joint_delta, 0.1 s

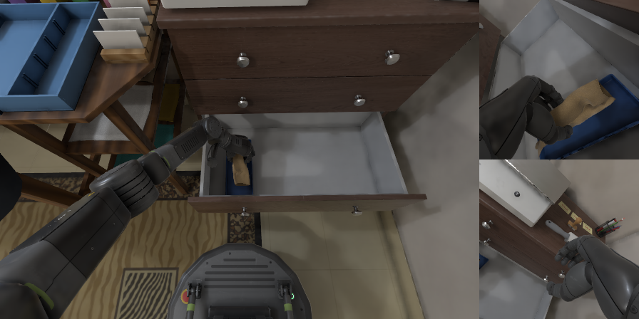R joints 109 45 -49 99 68 -107 39, 573 -266 999, 0 -1 -100, 100 4 0, 42, tips 15 18 125, 21 75 126, 4 75 125, -12 76 122, -28 78 109. L joints 61 4 -66 34 90 -51 -82, 552 -11 405, 0 1 -100, -1 100 1, 39, tips 15 -13 124, 21 -66 127, 3 -69 126, -13 -66 121, -27 -60 109. Torso joints 111. Base. Head 0 49. Camera 209 -18 1155, 42 1 -91, 0 -100 -2

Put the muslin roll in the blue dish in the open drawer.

R497493519503492485498499t500500500i500500500m500500500r500500500l500500500 L493503531520462487511485t501485498i500511497m500507498r500500500l500500500 T495 B500500500 E500500
